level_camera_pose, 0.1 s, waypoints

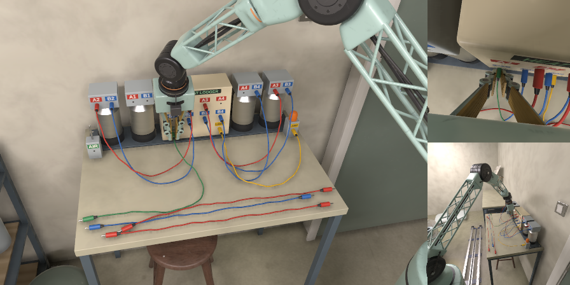R -112 787 1005, -6 96 27, 98 0 21, 12. Base. Camera 847, 2 63 77, 100 -4 0
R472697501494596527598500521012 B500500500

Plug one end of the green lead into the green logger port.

R472697502494596527598500521024
